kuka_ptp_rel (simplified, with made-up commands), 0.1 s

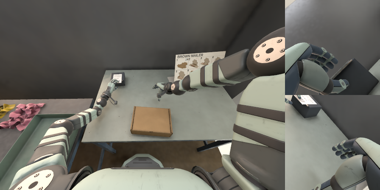R joints 141 7 11 116 -7 14 -12, 524 -93 943, 3 22 -98, 96 26 9, 81, tips 13 -10 103, 18 89 104, 3 89 106, -11 90 102. L joints 53 39 87 61 -44 -2 -103, 690 214 854, 82 -29 -50, -47 18 -87, 35, tips 13 -16 105, 18 -63 105, 4 -63 106, -10 -64 102. Torso joints 708. Base. Head 0 52. Camera 130 1 1433, 61 0 -79, 0 -100 0

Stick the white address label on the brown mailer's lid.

L: PTP_REL {A1 0.34, A2 -1.99, A3 0.42, A4 -3.99, A5 0.61, A6 -1.53, A7 1.31}
L: GRIP(34.8)
